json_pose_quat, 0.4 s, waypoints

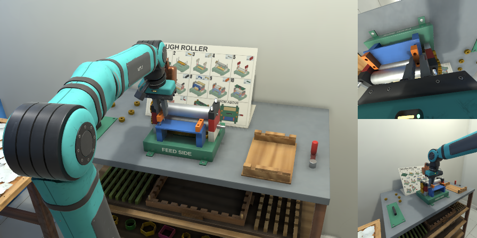R 522 -115 146, 20 -8 -98, 34 94 0, 13. Base. Camera -545 -185 737, 86 1 -50, -2 -100 -5
{"arm": {"position": [0.522, -0.115, 0.146], "rotation": [0.105, 0.172, 0.979, -0.021], "gripper": 0.013}, "base": [0.000, 0.000, 0.000]}

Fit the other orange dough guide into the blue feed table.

{"arm": {"position": [0.522, -0.114, 0.138], "rotation": [0.105, 0.167, 0.980, -0.016], "gripper": 0.000}}
